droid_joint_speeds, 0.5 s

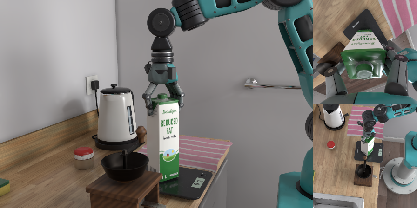R joints -16 18 94 -1 68 142, 451 129 218, 0 1 -100, -57 -82 -1, 60, tips 0 -38 122, 19 37 123, 0 37 123, -19 36 123. Camera 146 871 395, 39 -90 -20, -92 -40 -1

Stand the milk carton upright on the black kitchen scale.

[0.00, 0.01, 0.03, 0.00, -0.04, 0.00, 0.57, 0.000, 0.000, 0.000, 0.000, 0.000, 0.000, 0.000, 0.000, 0.000, 0.000, 0.000, 0.000]
